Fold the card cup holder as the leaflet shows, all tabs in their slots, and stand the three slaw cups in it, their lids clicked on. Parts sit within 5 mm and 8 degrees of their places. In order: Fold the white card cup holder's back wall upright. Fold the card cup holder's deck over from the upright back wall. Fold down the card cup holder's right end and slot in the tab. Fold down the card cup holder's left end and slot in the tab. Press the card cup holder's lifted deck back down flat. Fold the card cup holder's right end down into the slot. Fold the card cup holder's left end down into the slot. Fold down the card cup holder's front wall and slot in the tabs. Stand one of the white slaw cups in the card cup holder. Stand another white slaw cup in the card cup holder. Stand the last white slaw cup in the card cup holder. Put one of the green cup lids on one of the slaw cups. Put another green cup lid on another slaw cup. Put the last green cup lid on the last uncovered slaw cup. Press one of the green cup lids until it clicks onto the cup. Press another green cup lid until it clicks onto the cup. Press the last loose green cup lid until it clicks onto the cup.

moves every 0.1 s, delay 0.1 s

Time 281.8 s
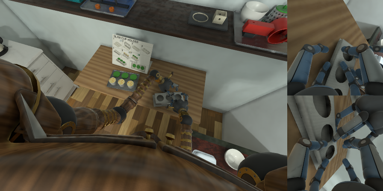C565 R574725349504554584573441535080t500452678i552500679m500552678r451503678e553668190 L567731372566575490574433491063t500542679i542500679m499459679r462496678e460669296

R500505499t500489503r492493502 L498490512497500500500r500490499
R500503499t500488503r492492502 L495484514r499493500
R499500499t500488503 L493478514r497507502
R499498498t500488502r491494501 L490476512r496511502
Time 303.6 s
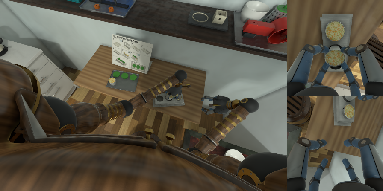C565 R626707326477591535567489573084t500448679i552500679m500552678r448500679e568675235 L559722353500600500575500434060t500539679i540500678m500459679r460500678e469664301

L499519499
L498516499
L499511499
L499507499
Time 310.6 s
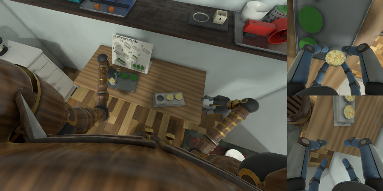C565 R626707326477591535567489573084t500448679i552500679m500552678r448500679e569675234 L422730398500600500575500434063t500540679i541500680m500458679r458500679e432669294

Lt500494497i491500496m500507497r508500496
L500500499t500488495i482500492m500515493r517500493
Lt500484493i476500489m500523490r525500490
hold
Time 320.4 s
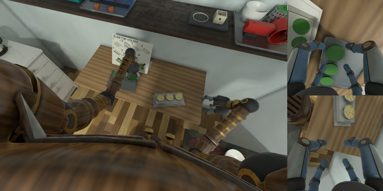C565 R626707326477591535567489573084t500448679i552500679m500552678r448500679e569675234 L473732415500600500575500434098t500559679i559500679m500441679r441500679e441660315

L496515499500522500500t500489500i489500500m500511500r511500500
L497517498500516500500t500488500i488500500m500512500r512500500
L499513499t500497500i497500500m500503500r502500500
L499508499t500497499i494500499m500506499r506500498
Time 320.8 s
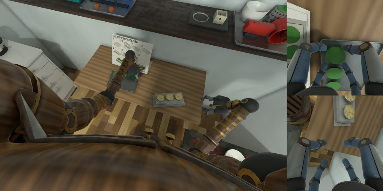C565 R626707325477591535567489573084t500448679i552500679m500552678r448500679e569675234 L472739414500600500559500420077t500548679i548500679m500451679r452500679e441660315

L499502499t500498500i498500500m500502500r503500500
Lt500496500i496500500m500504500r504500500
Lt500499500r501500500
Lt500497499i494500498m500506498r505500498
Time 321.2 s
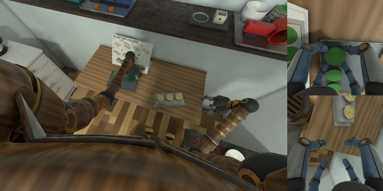C565 R626707326477591535567489573084t500448679i552500679m500552678r448500679e569675234 L472739414500600500560500420072t500546679i546500679m500454679r454500679e440660315

Lt500494498i490500497m500510497r510500497
Lt500493498i489500497m500510497r510500497
hold
L500497499i491500497
L500485499
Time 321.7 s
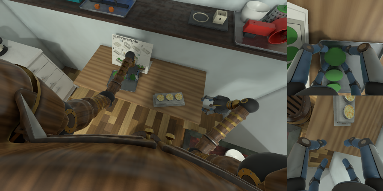C565 R626707325477591535567489573084t500448679i552500679m500552678r448500679e569675234 L472739414500600500560500420069t500545678i544500678m500456678r456500678e440660315

L500470499
L501454498
L506447495e497497506
L524460485499499500500e504499502
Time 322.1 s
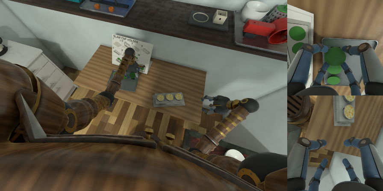C565 R626707325477591535567489573084t500448679i552500679m500552678r448500679e569675234 L472724414500600501560501420069t500545678i544500678m500456678r456500678e439660314

L543479474499497500500e513503496
L554492468499497500500
L556498466499497500500
L556500466500497500500
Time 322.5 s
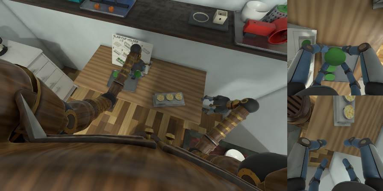C565 R626707326477591535567489573084t500448679i552500679m500552678r448500679e569675234 L491715403500600500563500422069t500545678i544500678m500456678r456500678e446663310

L555500466500497500500
L554499467500497500500
L554500467499497500500
L554500467499497499500e518497501
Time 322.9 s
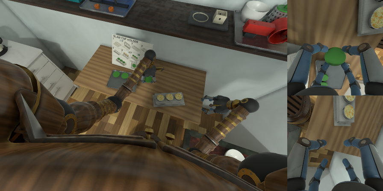C565 R626707326477591535567489573084t500448679i552500679m500552678r448500679e569675234 L516716389499600500567501426069t500545678i544500678m500456678r456500678e455664307

L554499467500497499500e518496502
L554499467500497499500
L554499467500497499500
L554499467500497499500
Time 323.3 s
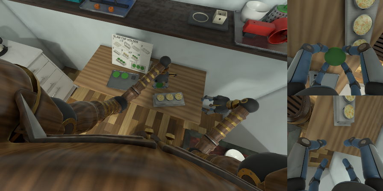C565 R626707326477591535567489573084t500448679i552500679m500552678r448500679e568675234 L540716375499600500570501429069t500545678i544500678m500456678r456500678e464662308

L553499468500497499500
L549499470500498499500
L544500472500498498500
L537501476500498498500e521491504
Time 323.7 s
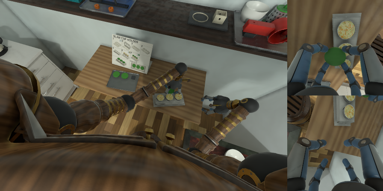C565 R626707326477591535567489573084t500448679i552500679m500552678r448500679e568675234 L563716362498600500573501432069t500545678i544500678m500456678r456500678e476658309

L530502481500498499500
L520506488
L511509492
L503505497
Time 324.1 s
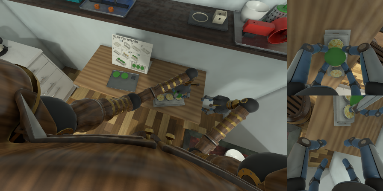C565 R626707326477591535567489573084t500448679i552500679m500552678r448500679e568675234 L575719355499600500575501434069t500545678i544500678m500456678r456500678e482656309

hold
L498499500
hold
hold
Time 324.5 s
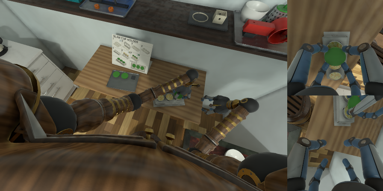C565 R626707326477591535567489573084t500448679i552500679m500552678r448500679e568675234 L576720354499600500575500434069t500545678i544500678m500456678r456500678e482656309

hold
L498499500
hold
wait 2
L504506499
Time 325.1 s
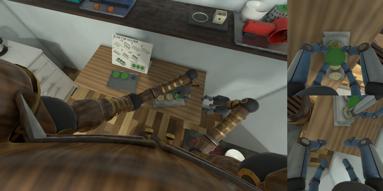C565 R626707326477591535567489573084t500448679i552500679m500552678r448500679e568675234 L576720354500600500575500434069t500545678i544500678m500456678r456500678e482656309

L510512500
L508514500
L502513500
L498511499
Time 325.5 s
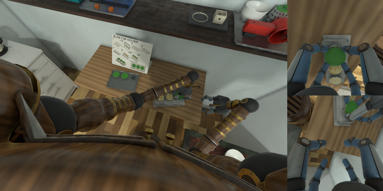C565 R626707326477591535567489573084t500448679i552500679m500552678r448500679e568675234 L579726355499600500575501434069t500545678i544500678m500456678r456500678e485654309

L498507499t500494498i491501497m500508498r509501498
L498505499
L498503500
hold
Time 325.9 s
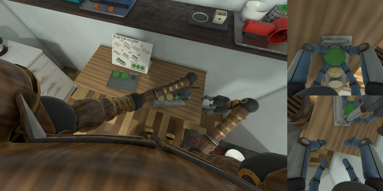C565 R626707326477591535567489573084t500448679i552500679m500552678r448500679e568675234 L579728355499600500575500434069t500545678i544501678m500456678r456501678e485654309

L499501499
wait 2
Lt500496498i494500498m501506498r507500498
Lt500498499i498500499m500502499r502500499
Lt500501500i501500500m500499500r499500500
Lt500501500i501500500m500499500
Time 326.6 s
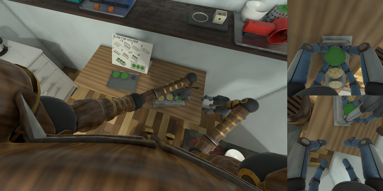C565 R626707326477591535567489573084t500448679i552500679m500552678r448500679e568675234 L579729355499600500575500434070t500545678i545501678m500455678r455500678e485654309

Lt500502500i501500500m500498500r498500500
Lt500503500i502500500m500498500r497500500
Lt500506500i506500500m500494500r493500500
Lt500511500i512500500m500488500r488500500
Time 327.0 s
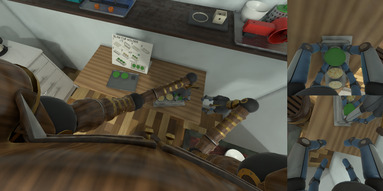C565 R626707326477591535567489573084t500448679i552500679m500552678r448500679e568675234 L579729355499600500575500434077t500549678i548501678m500453678r452500678e485654309

Lt500509501i510500501m500489501
hold
hold
Lt500501500i502499500
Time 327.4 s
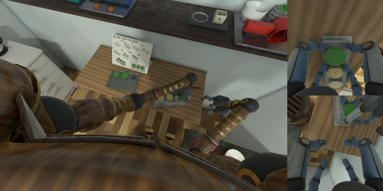C565 R626707326477591535567489573084t500448679i552500679m500552678r448500679e568675234 L579729355500600500575500434096t500558679i558501679m500442679r442500678e485654309

L498496499
L497483500
L493471503
L475472512
L456481520
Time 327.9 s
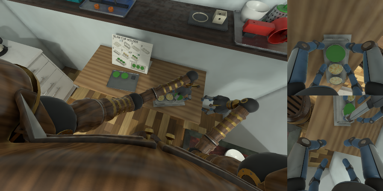C565 R626707326477591535567489573084t500448679i552500679m500552678r448500679e568675234 L577720356500600501575500434097t500559679i559500679m500442679r441500678e481656309

L445491526e468511501
L442497528e468510501
L441500529
L441501529
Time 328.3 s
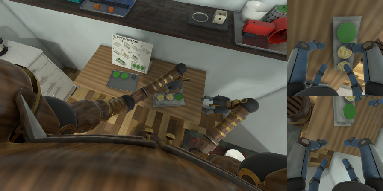C565 R626707326477591535567489573084t500448679i552500679m500552678r448500679e568675234 L554717368501600500575500434097t500559679i559500679m500442679r441500678e467662307

L441500528
L441500528
L441500528
L440500529
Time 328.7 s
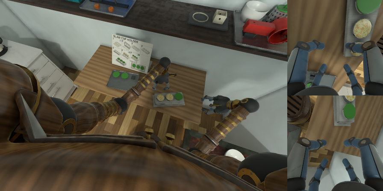C565 R626707326477591535567489573084t500448679i552500679m500552678r448500679e568675235 L528717380501600500575500434097t500559679i559500679m500442679r441500678e457665305

L441499529
L441500529e480498507
L442500528
L442499528
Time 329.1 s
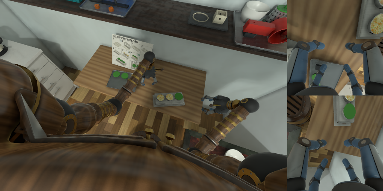C565 R626707326477591535567489573084t500448679i552500679m500552678r448500679e569675234 L503717393500600500575500434097t500559679i559500679m500442679r441500678e448665305

L442499528
L442499528
L442499528
L443499528
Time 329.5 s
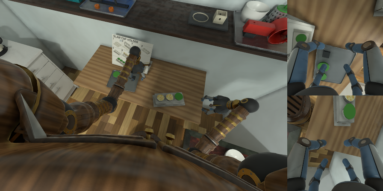C565 R626707326477591535567489573084t500448679i552500679m500552678r448500679e569675234 L478717406500600500575500434097t500559679i559500679m500442679r441500678e441663309

L443500528e480489519
L446504526e480488519
L459518519
L476530511
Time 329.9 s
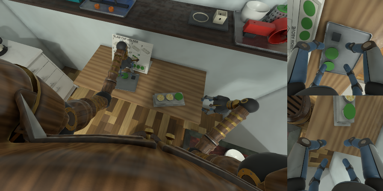C565 R626707326477591535567489573084t500448679i552500679m500552678r448500679e569675234 L454719417500600500575499434097t500559679i559500679m500442679r441500678e434659316

L490531504
L498524500
L501513498
L501504498
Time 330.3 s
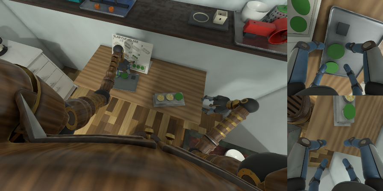C565 R626707325477591535567489573084t500448679i552500679m500552678r448500679e569675234 L449731419500600499575500434097t500559679i559500679m500442679r441500678e434659316

hold
hold
hold
hold
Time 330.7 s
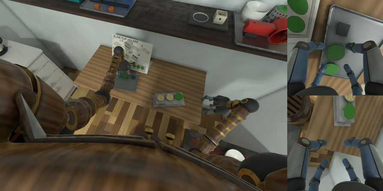C565 R626707325477591535567489573084t500448679i552500679m500552678r448500679e569675234 L450732419500600500575500434097t500559679i559500679m500442679r441500678e434659316

L501499499
hold
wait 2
L501507498500506500500t500494500i495500500m500506500r505500500
L502515498500510500500t500489500i489500500m500512500r510500500
